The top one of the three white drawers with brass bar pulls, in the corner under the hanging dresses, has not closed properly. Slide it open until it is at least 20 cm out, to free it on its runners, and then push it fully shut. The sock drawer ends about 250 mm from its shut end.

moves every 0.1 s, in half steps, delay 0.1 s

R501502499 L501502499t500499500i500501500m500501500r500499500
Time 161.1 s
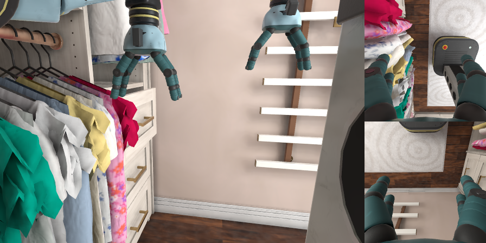C514 R563498387500600500402500517112t519434631i519566631m481566631r481434631e632450354 L483514364500600500598500483112t519566631i519434631m481434631r481566631e450482299

R503502497 L505500506501500501500t500488500i500512500m500512500r500488500e490496519
R506502495 L512498519503500506500t500488500e478490544
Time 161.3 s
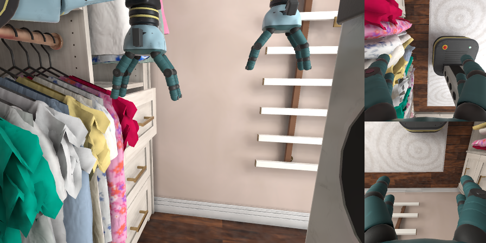C514 R563499387500600500402500517112t519434631i519566631m481566631r481434631e632450354 L483514364500600500599500483112t519565631i519435631m481435631r481565631e450482299

R512502492 L520496541505502512500t500489500i500511500m500511500r500489500e466482579
R516502491 L528494561508502517500t500489500i500511500m500511500r500489500e466476611
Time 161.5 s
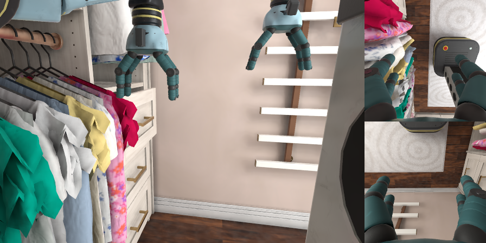C514 R563499387500600500402500517112t519434631i519566631m481566631r481434631e632450354 L484514367498600501598502483095t519555631i519444631m481444631r481556631e448481302

R520502490 L534492583509502522500t500489500i500511500m500511500r500489500e475470640
R525500489 L536490597510502526500t500489500i500511500m500511500r500489500e496468654
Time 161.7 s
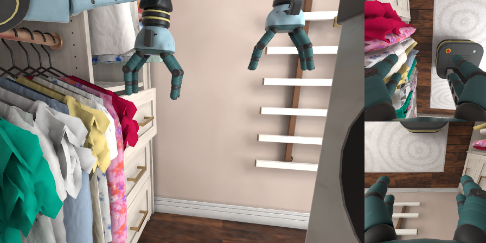C514 R565499386500600500402500517112t519434631i519566631m481566631r481434631e633450354 L487513373492600503598509482083t519549631i519450632m481450632r481550631e445480311

R526500487 L534488609513502529500t500489500i500511500m500511500r500489500e516470652
R528502486 L531486615514502531500t500489500i500511500m500511500r500489500e533470642
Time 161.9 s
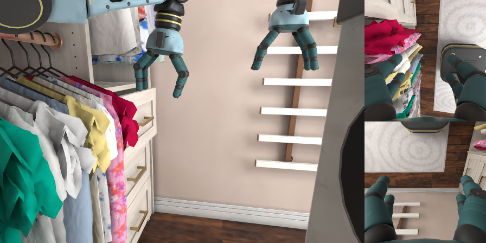C514 R567498385500600500402500517112t519434631i519566631m481566631r481434631e635450353 L490513382483598505597518481069t519542631i519456631m481456631r481544631e444477324

R528502486 L526484619515502529500t500489500i500511500m500511500r500489500e544466630
R528502486 L522484620515504529500t500495500i500511500m500511500r500489500e550464616
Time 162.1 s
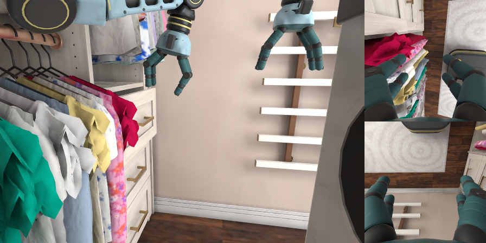C514 R569499384500600500402500517112t519434631i519566631m481566631r481434631e637450352 L492512392474596509594528482056t519535631i519463632m481463632r481537632e447475337

R528502486 L515484621515504529500t500495500i500505500m500505500r500495500e558470598
R528500486 L512484621515504529500t500498499i500501499m500501499r500499499e568478584
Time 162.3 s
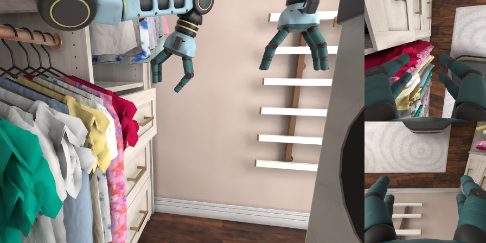C514 R571499383500600500402500517112t519434631i519566631m481566631r481434631e640451351 L493510403465593513591537482046t519531632i519469632m481469632r481531632e451472348

R528500486 L506486621515504529500t500491498i500511497m500511497r500489497e571480573
R528500486 L502486622514504531500t500498499i500503499m500503499r500497499
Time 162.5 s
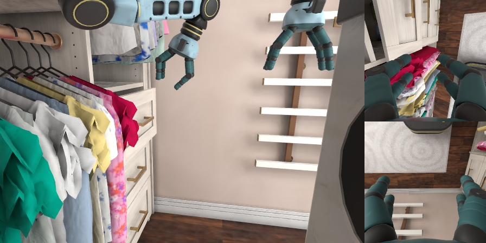C514 R574498382500600500402500517112t519434631i519566631m481566631r481434631e642451350 L494509414457589517587546483043t519529631i519469631m481469631r481531631e457470356

R526502487 L496486616515504529500t500494499i500511498m500511498r500489498
R525502489 L494488610514506528500t500503501i500497501m500497501r500503501
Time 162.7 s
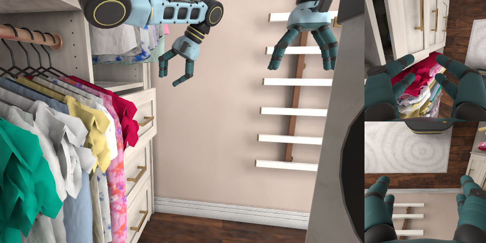C514 R576498381500600500402500517112t519434631i519566631m481566631r481434631e644450348 L493508426448583520582555485035t519525630i519475630m481475630r481525630e463468362

R522502488 L490490597514506525500
R518502490 L488490583512506522500
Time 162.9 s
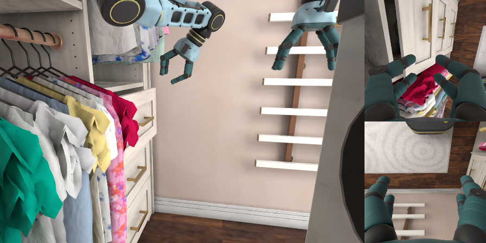C514 R578498380500600500402500517112t519434631i519566631m481566631r481434631e646450347 L492506435442578523577562486034t519525631i519476630m481476630r481524630e470466366

R513502491 L489492566509504516500
R510502493 L492494551508504512500
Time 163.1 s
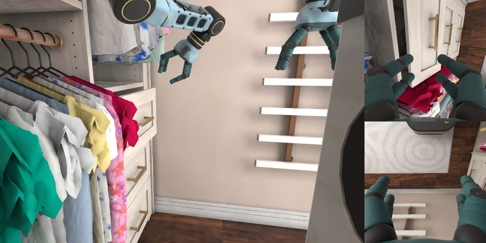C514 R580499379500600500402500517112t519434631i519566631m481566631r481434631e648450346 L491505443437573526573567487039t519527631i519473631m481473631r481527631e475465369

R507500496 L495498531
R504500496 L499500514504502504500
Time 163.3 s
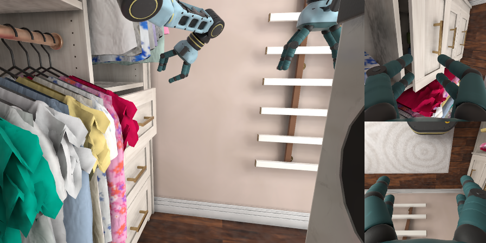C514 R581499379500600500402500517112t519434631i519566631m481566631r481434631e649450345 L490505447435571527571570488040t519528631i519472631m481472631r481528631e478463371

hold
R500502497
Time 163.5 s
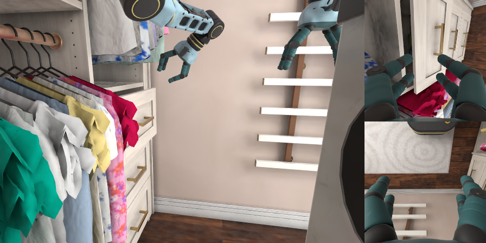C514 R581498379500600500402500517112t519434631i519566631m481566631r481434631e649450345 L489505448434570528570571488040t519528631i519472631m481472631r481528631e479463372

hold
hold
hold
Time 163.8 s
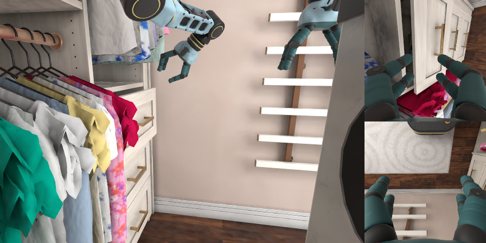C514 R581498379500600500402500517112t519434631i519566631m481566631r481434631e649450345 L490505448434569528570571488040t519528631i519472631m481472631r481528631e479463372

hold
R502502496
L500502497
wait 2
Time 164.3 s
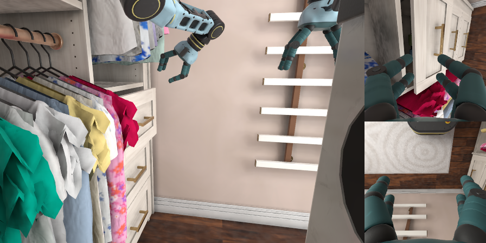C514 R581498378500600500402500517112t519434631i519566631m481566631r481434631e649450345 L490505448434570528570571488040t519528631i519472631m481472631r481528631e479463372

hold
R499506499 L500504497
R499516499e499510501 L500512497e498504504
R500530497e500524503 L500526497e498520504
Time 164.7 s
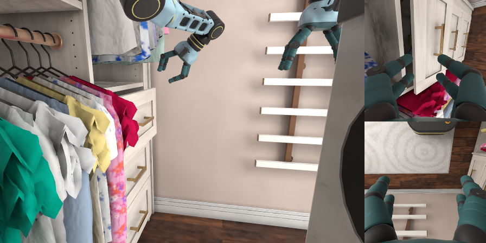C514 R581499378500600500402500517112t519434631i519566631m481566631r481434631e649450345 L490505448434570528570571488040t519528631i519472631m481472631r481528631e479463372

R501542499e501540501 L501542499e498536504
R501554499e500548500 L501556499e503548503
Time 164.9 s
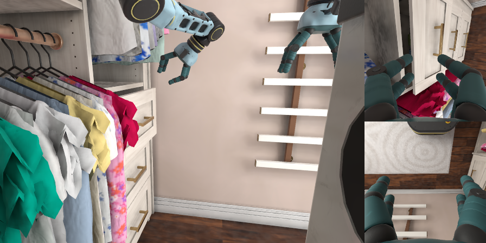C514 R581501378500600500402500517112t519434631i519566631m481566631r481434631e649452345 L490507448434569529569571488040t519528631i519472631m481472631r481528631e479464372

R500566500e500554500 L501566499e506554500
R500564497e500554500 L500562497e503554500
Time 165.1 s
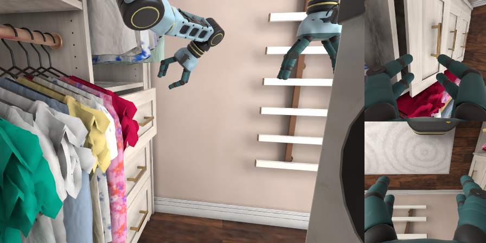C514 R581505378500600500402500517112t519434631i519566631m481566631r481434631e649457345 L490512448434569528570571488040t519528631i519472631m481472631r481528631e479469372

R500560497e499552501 L500558497e503552500
R500554497e500550500 L500554497e501548501
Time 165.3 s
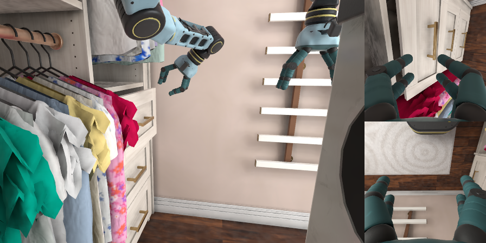C514 R581511379500600500402500517112t519434631i519566631m481566631r481434631e649462345 L490518448434569528569571488040t519528631i519472631m481472631r481528631e479474372

R500550497e499546501 L499550499e501546501
R501550499e499546501 L500548500e501546501
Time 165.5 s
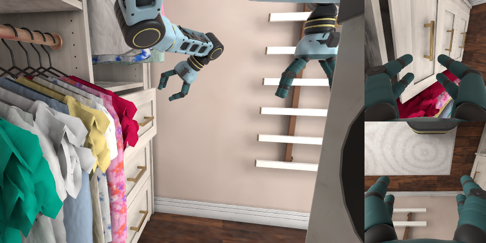C514 R581516378500600500402500517112t519434631i519566631m481566631r481434631e649467345 L490523448434569528570571488040t519528631i519472631m481472631r481528631e479479372

R500550500e500546503 L499548499e501546501
R500550500e500546503 L500550497e501546501
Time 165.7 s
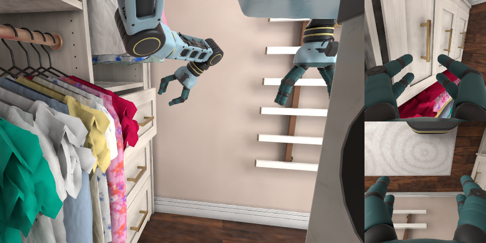C514 R581521378500600500402500517112t519434631i519566631m481566631r481434631e649471345 L490527448434569528570571488040t519528631i519472631m481472631r481528631e479483372

R499550499e499546501 L500550497e501546501
R500548497e501544501 L501548499e501544501
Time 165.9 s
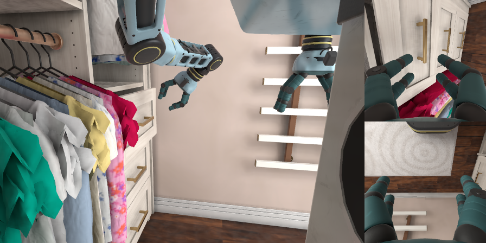C514 R581525379500600500402500517112t519434631i519566631m481566631r481434631e649476345 L490531448434570528570571488040t519528631i519472631m481472631r481528631e479487372

R500550497e501546501 L501548499e501546501
R501550499e501548501 L501550499e501548501
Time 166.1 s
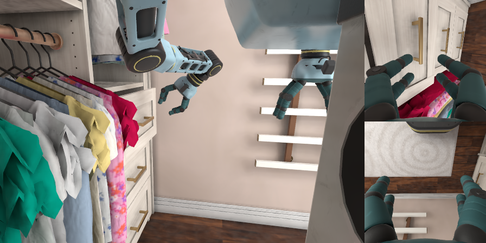C514 R581529378500600500402500517112t519434631i519566631m481566631r481434631e649480345 L490536448434570528570571488040t519528631i519472631m481472631r481528631e479492372

R501548499e500548503 L500546497e500548503
R501538499e500540503 L499536499e498542504
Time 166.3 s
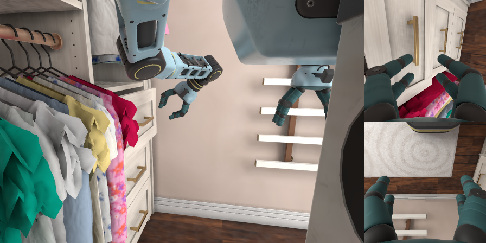C514 R581534378500600500402500517112t519434631i519566631m481566631r481434631e649485345 L490540448434570528570571488040t519528631i519472631m481472631r481528631e479496372

R499524499e500524503 L499522499
R499510499
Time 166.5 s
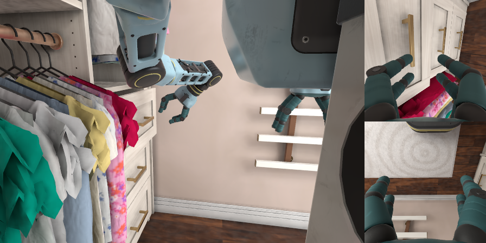C514 R581538379500600500402500517112t519434631i519566631m481566631r481434631e649489345 L490544448434570528570571488040t519528631i519472631m481472631r481528631e479501372

hold
hold
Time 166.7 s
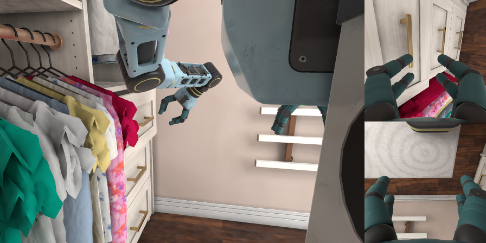C514 R581539379500600500402500517112t519434631i519566631m481566631r481434631e649490345 L490545448434570528570571488040t519528631i519472631m481472631r481528631e479502372

hold
L483504505t500495500i500505500m500505500r500495500
L463508512
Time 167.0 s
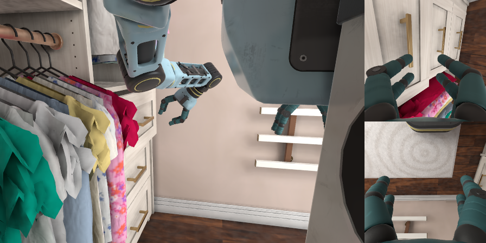C514 R581539379500600500402500517112t519434631i519566631m481566631r481434631e649490345 L490545448434569528570571488040t519528631i519472631m481472631r481528631e479502372

L438514521t500495500m500505500
L425520524t500499500i500501500m500501500r500499500
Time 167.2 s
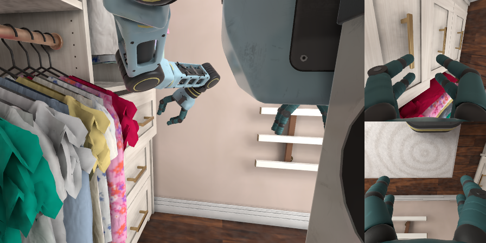C514 R581539379500600500402500517112t519434631i519566631m481566631r481434631e649490345 L487545449434569528570571488033t519524631i519475631m481475631r481525631e478502372

L422526527t500492498i500512497m500512497r500488497
L431530525500502500500t500499500i500502500m500502500r500497500
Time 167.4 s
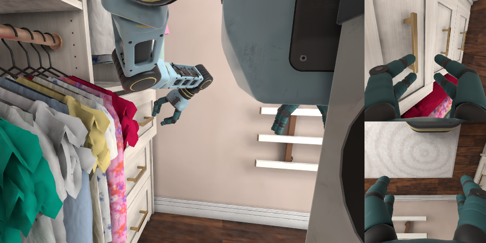C514 R581539379500600500402500517112t519434631i519566631m481566631r481434631e649490345 L480547452434570528570571488030t519522631i519476631m481477631r481524631e476502371

L444532521t500493498i500510497m500511497r500490497
L455530516t500503501i500497501m500497501r500503501
